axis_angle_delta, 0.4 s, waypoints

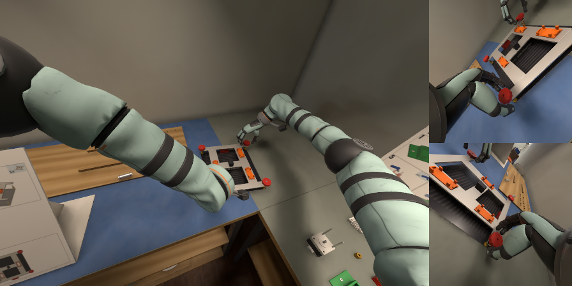R 641 -286 51, 0 0 -100, 13 99 0, 41, tips 13 13 104, 20 66 106, 6 66 106. L 438 -72 50, 0 0 -100, -100 3 0, 40, tips 13 -13 104, 20 -65 105, 6 -66 105. Base. Head -12 30. Camera 193 -20 480, 72 -18 -67, -20 -98 4

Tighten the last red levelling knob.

right position: 0.0 0.0 0.0; gripper: 4.1; thumb: 0.0 0.0 0.0; middle: 0.0 0.0 0.0
left position: 0.0 0.0 0.0; rotation: -0.42 0.25 0.88 0.1; gripper: 4.1; thumb: 0.0 0.0 0.0; index: 0.0 0.1 0.0; middle: 0.0 0.0 0.0
base: 0.0 0.0 0.0
